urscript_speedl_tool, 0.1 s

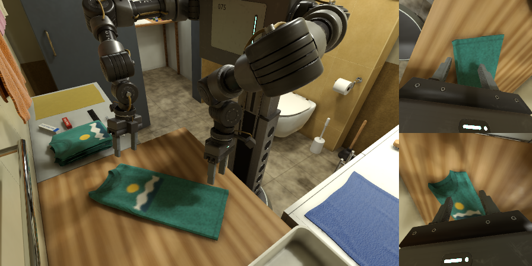R -258 539 592, -9 95 -28, 53 29 80, 62. L 56 540 477, -8 96 -27, -53 -27 -80, 62. Base. Camera 1513, 0 62 79, 100 0 0

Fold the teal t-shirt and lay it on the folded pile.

speedl(in_tool([-0.050, 0.006, -0.015, -0.08, 0.04, 0.51]), a=5) # right
rq_move(111) # right
speedl(in_tool([-0.012, 0.090, 0.003, 0.14, -0.04, 0.51]), a=5) # left
rq_move(111) # left
set_base([0.000, 0.000, 0.00])
